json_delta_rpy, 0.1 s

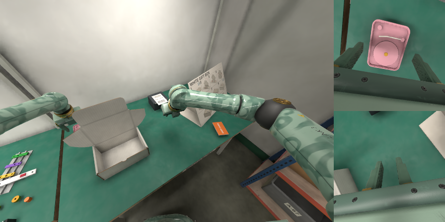R 579 -56 143, 45 13 -89, 26 -97 -1, 28. L 590 465 80, 17 11 -98, 50 -87 -1, 104. Base. Camera 152 -5 586, 71 -6 -70, -8 -100 0

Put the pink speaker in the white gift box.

{"left": {"position": {"x": -0.7, "y": -0.5, "z": -0.3}}}
